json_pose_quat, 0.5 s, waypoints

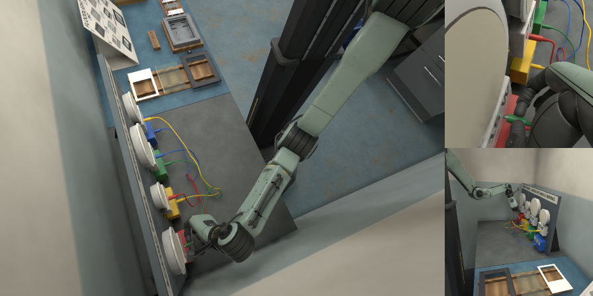R 440 -562 147, 41 -41 -81, -90 -7 -42, 0, tips 24 42 128, 28 67 131, 8 54 76, -13 52 67. Base. Camera 430 -509 946, -35 15 -92, 24 97 7
{"arm": {"position": [0.440, -0.562, 0.147], "rotation": [0.005, -0.667, 0.680, -0.305], "gripper": 0.000, "thumb": [0.024, 0.042, 0.128], "index": [0.028, 0.067, 0.131], "middle": [0.008, 0.054, 0.076], "ring": [-0.013, 0.052, 0.067]}, "base": [0.000, 0.000, 0.000]}

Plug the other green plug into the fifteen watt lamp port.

{"arm": {"position": [0.441, -0.564, 0.148], "rotation": [0.005, -0.667, 0.680, -0.306], "thumb": [0.026, 0.055, 0.122], "index": [0.027, 0.053, 0.122]}, "base": [0.000, 0.000, -0.001]}
